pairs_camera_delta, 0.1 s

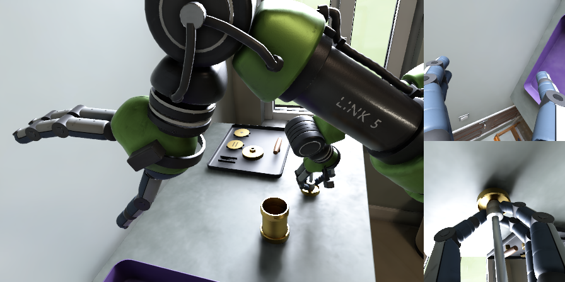R 290 121 836, 3 62 78, -99 11 -5, 13, tips 0 -17 144, 12 16 146, -12 10 145. L -148 42 331, -82 40 41, 55 75 36, 126, tips 0 75 145, 12 -74 147, -12 -74 147. Base. Camera 598, -12 -85 -51

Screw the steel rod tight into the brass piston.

R: position x=-2 y=+0 z=-1 rotation rx=+4.0 ry=+32.4 rz=+19.4 grip=-13 thumb thumb_x=+0 thumb_y=+18 thumb_z=-8 index index_x=+0 index_y=-17 index_z=-6 middle middle_x=+0 middle_y=-12 middle_z=-6 | L: position x=+0 y=+0 z=+0 | base forward=+0 left=+0 turn_left=+0.0
